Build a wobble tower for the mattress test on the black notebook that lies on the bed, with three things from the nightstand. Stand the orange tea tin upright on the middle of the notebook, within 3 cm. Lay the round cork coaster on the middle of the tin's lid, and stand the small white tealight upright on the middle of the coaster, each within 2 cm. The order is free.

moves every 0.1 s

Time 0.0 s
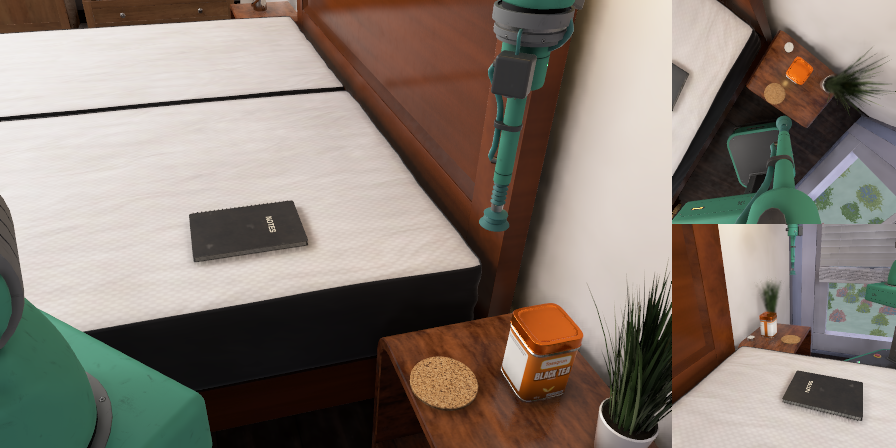C534 R546591381500600500586500450040e470473339

R500499500
R503501501
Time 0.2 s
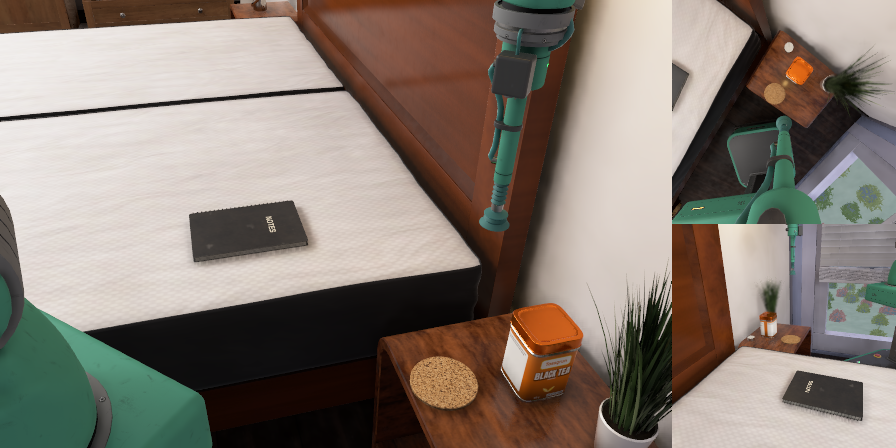C534 R546591381500600500586500450040e470473339

R507505503
R514511507
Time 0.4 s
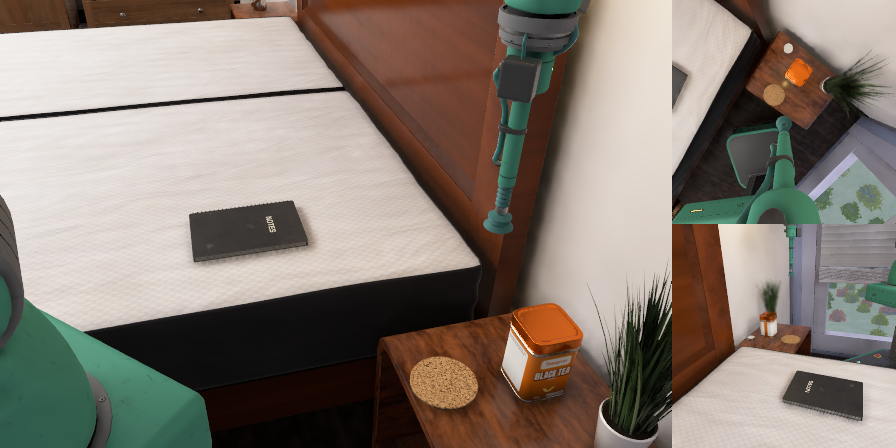C534 R548593382500600500586500450040e472474340

R523517511
R530524514
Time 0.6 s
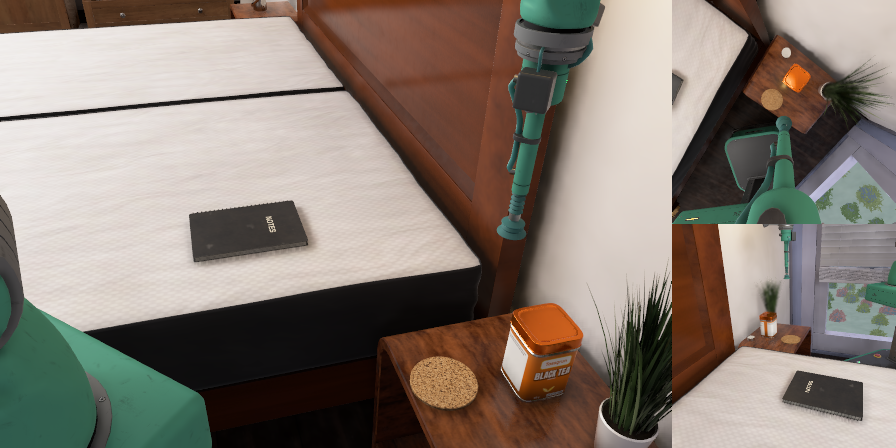C534 R554597385499600500586500450040e477477343

R534528516
R533531516
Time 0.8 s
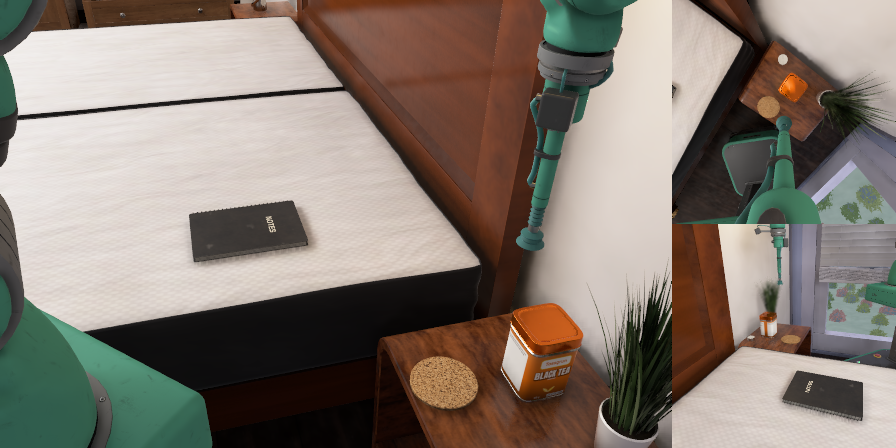C534 R562604389499600499586501450040e485483347

R531534515
R527538513
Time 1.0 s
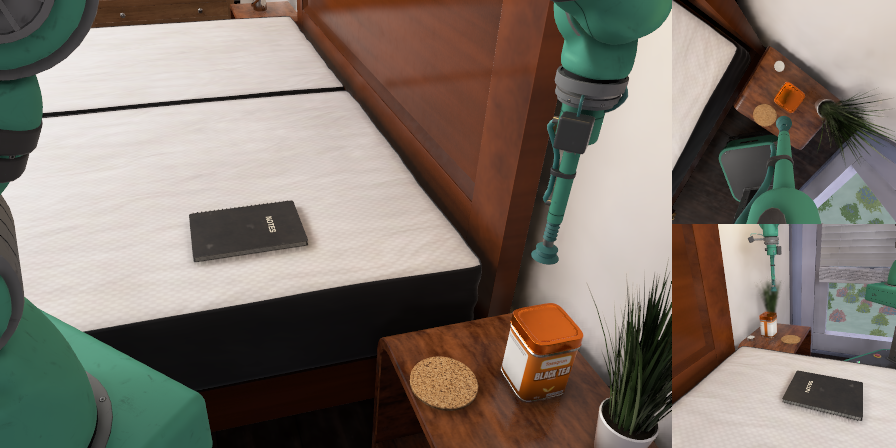C534 R569612392499600499586501450040e492490351

R523541511
R517539507
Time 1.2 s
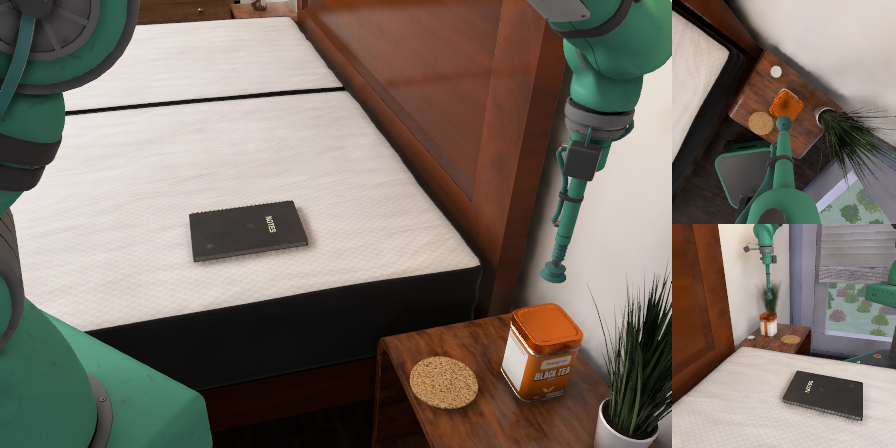C534 R573622395499600499586501450040e499497354

R510535504
R504526502
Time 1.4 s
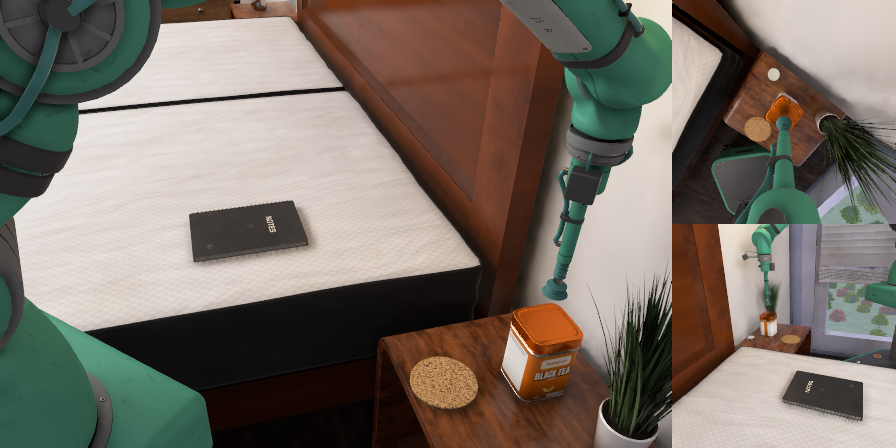C534 R575629395499600499586501449040e502503356

R501517501
R500507500
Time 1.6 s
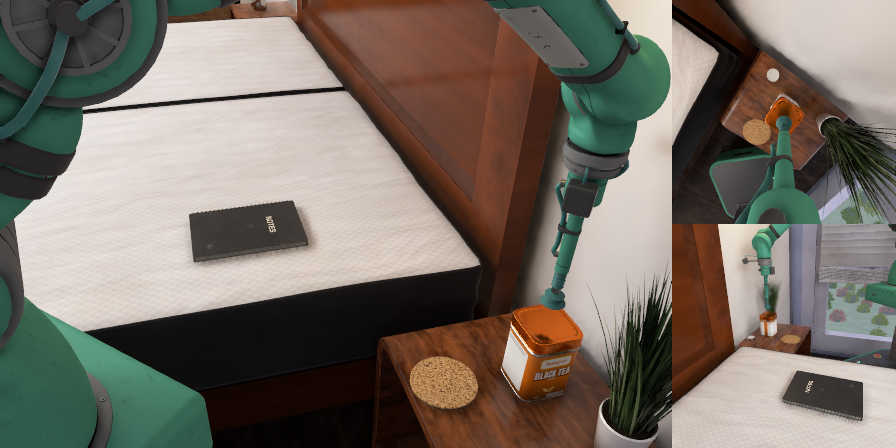C534 R575633395499600500586500450040e503505357

hold
hold
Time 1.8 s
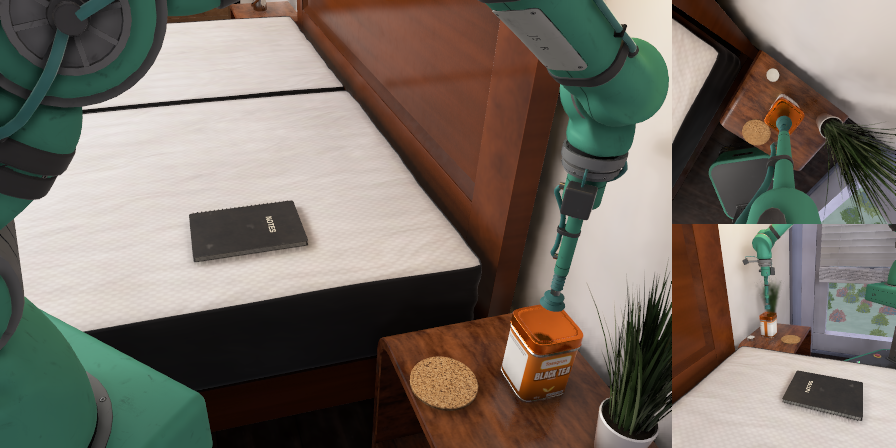C534 R575633395500600500586500450040e504505357

hold
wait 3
R499505499
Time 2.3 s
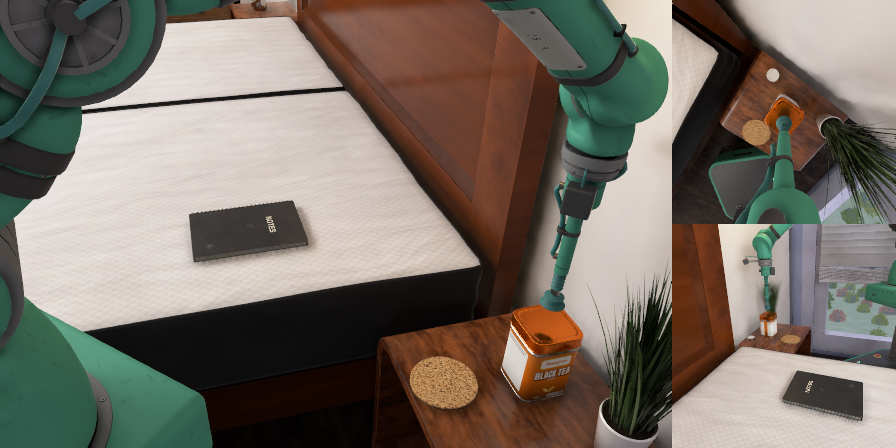C534 R575633395500600500586500450040e503505357

R499512499
R499518499
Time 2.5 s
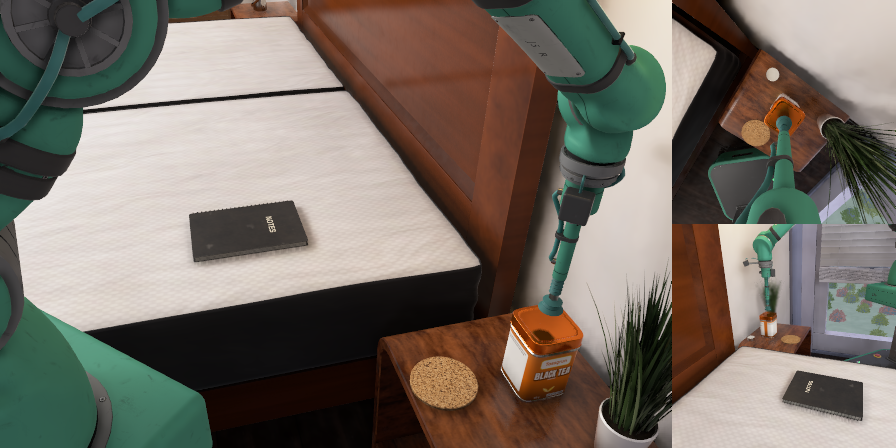C534 R575636395500600500586500450040e504506357

R500519500500500500460
R500515500
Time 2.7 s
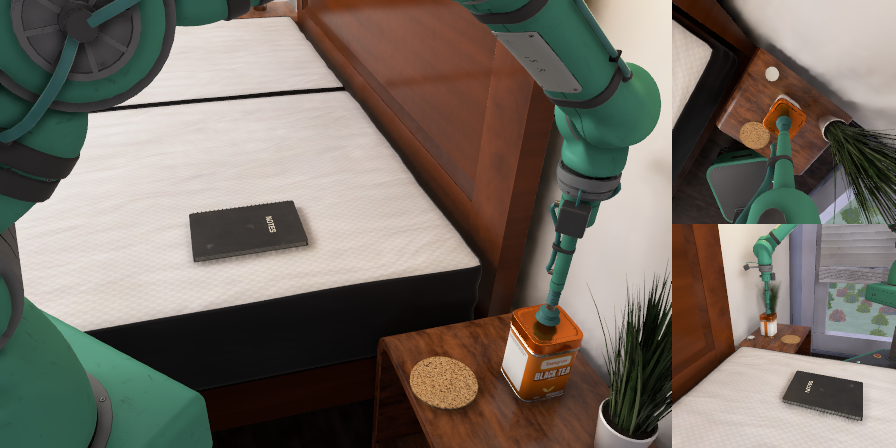C534 R575640395499600500586500450040e505509358

R500509500
R499504500
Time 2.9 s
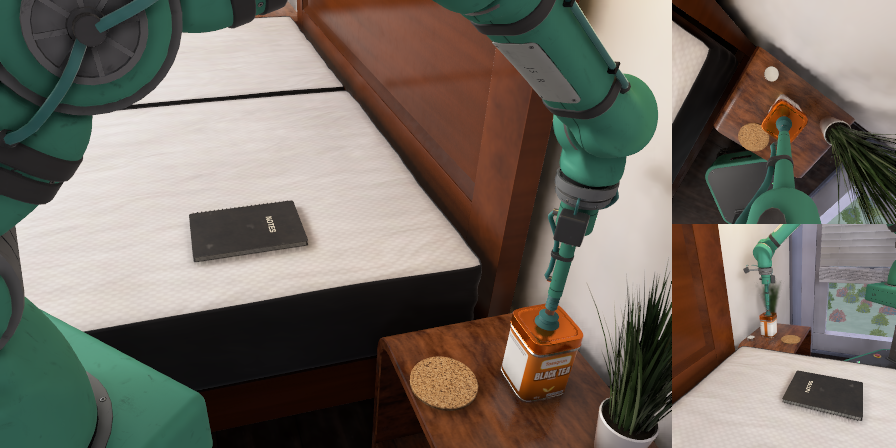C534 R575642395500600500586500450000e506510358

R499501499
hold
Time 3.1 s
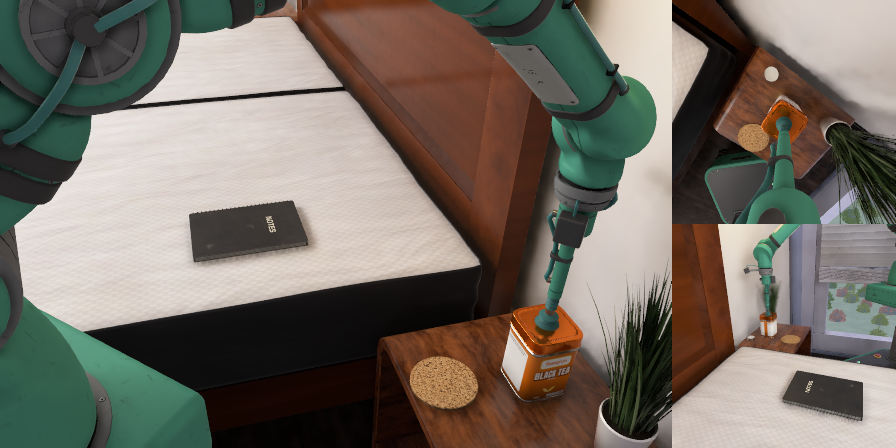C534 R575643395500600500586500450000e506510358

hold
hold
hold
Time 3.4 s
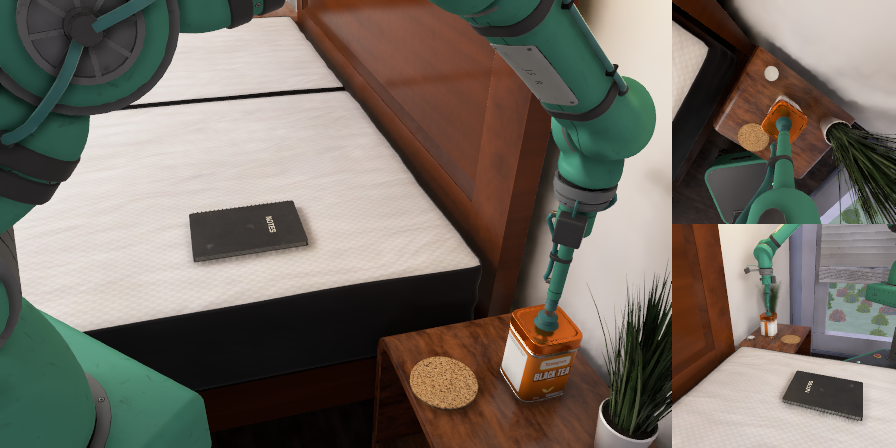C534 R575643395500600500586500450000e506510358

hold
hold
R501501501
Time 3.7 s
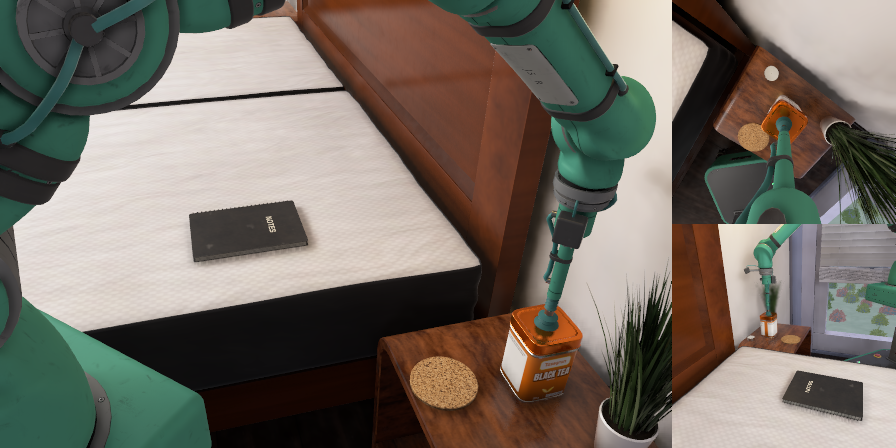C534 R575643395500600500586500450000e506510358

hold
hold
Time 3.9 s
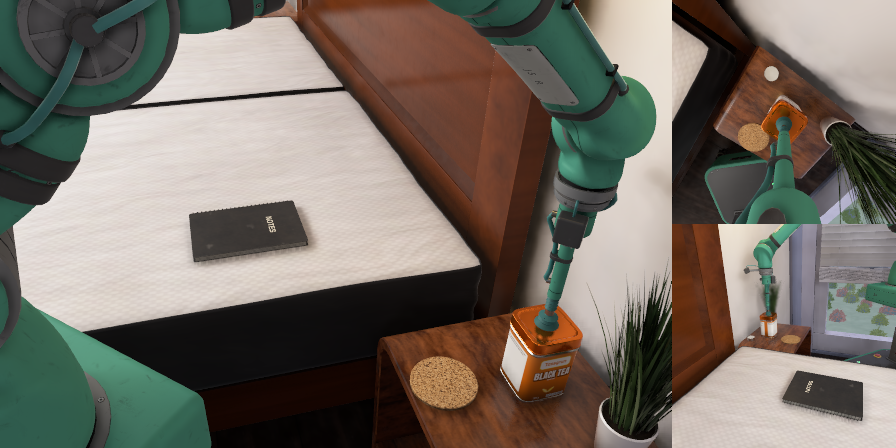C534 R575643395500600500586500450000e506511358

R501494501
R500485501
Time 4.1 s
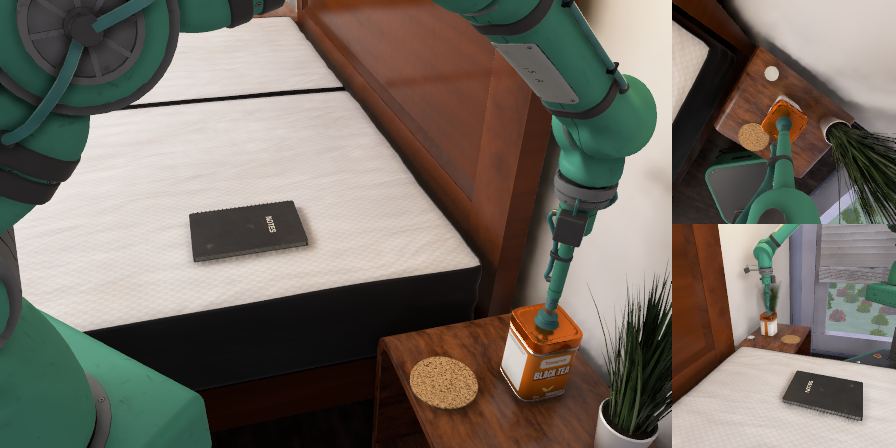C534 R575641395500600500586500450000e506510358

R496470504
R490461508
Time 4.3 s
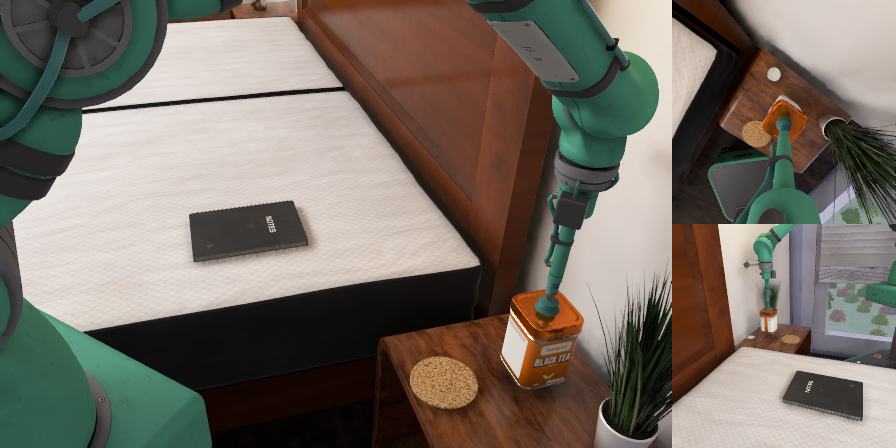C534 R574634396500600500586500450000e504506357

R481458515
R471463521
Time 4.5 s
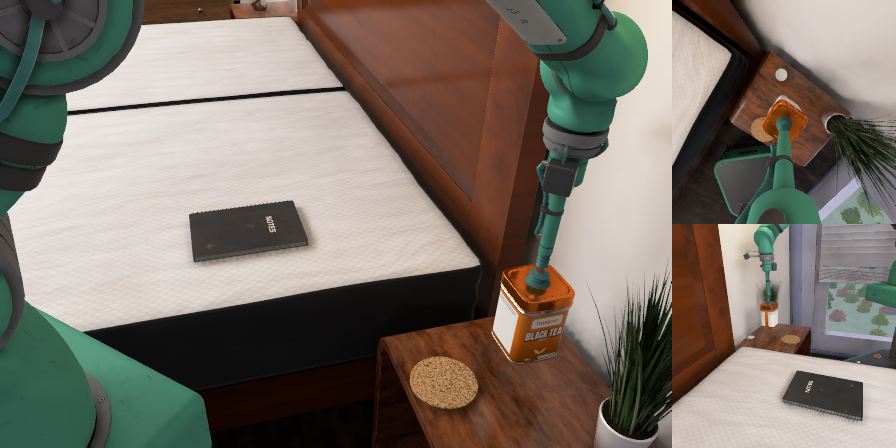C534 R568625400500600500586500450000e499500357

R464474526
R459485529
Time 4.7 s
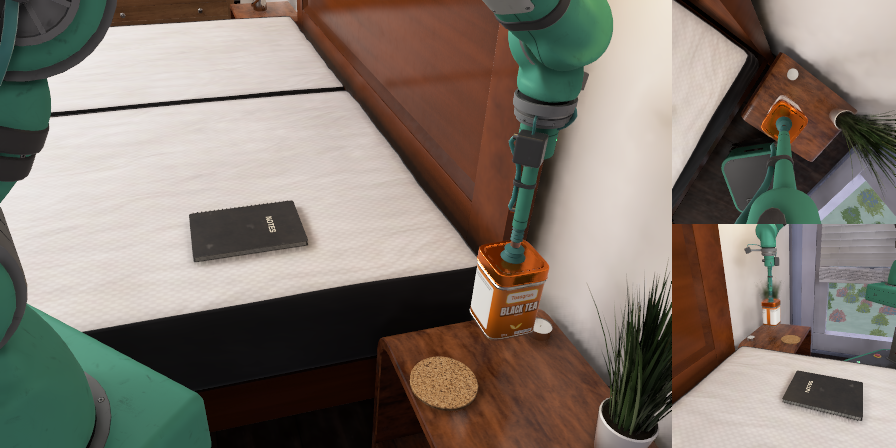C534 R560620406500600500586499450000e493495359

R457493530
R457497531
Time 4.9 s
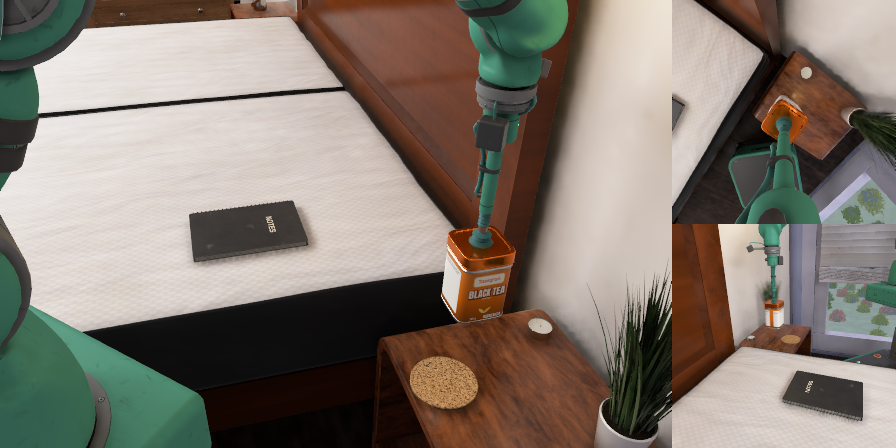C534 R550619413500600500586499450000e487492361

R457498531
R457498531
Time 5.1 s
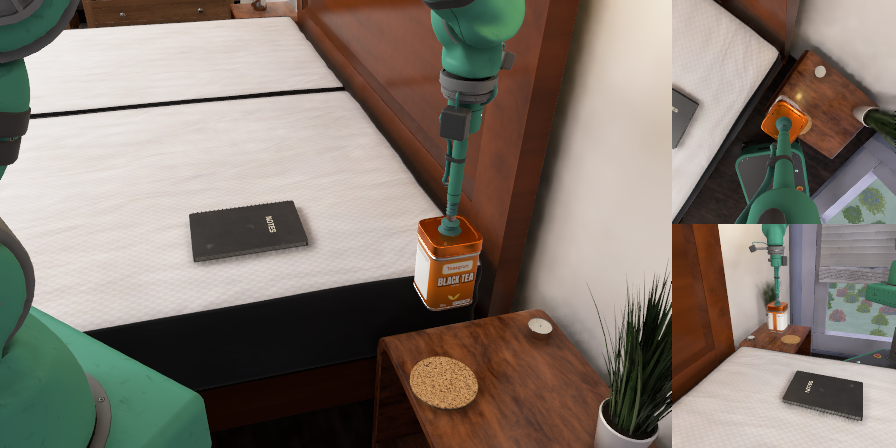C534 R540619420500600499586499450000e483491364

R457498531
R456498531
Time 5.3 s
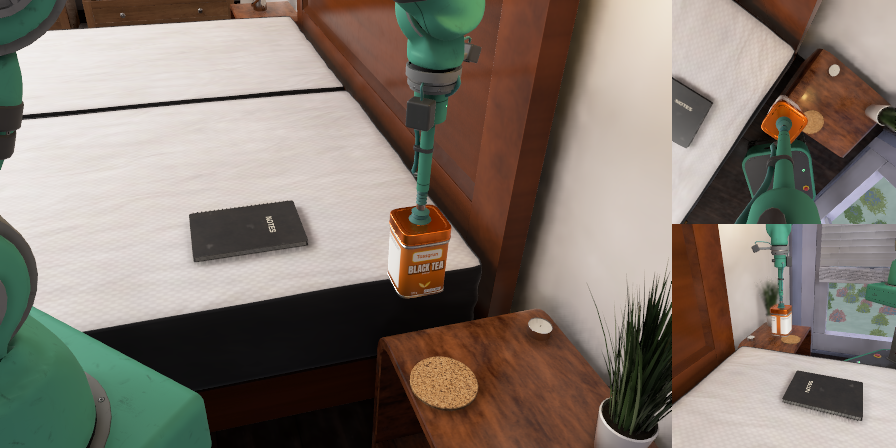C534 R530619427500600499586499450000e478490367

R456498531
R457498531
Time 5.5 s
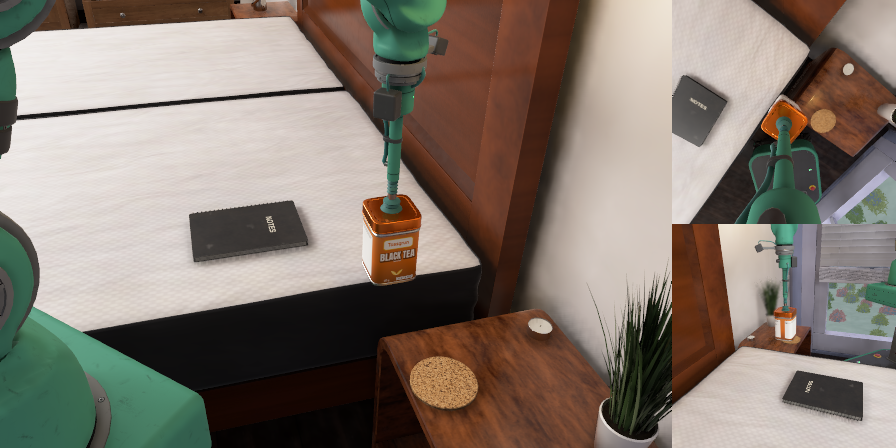C534 R520618434500600499586499450000e473489369

R457498531
R456498531
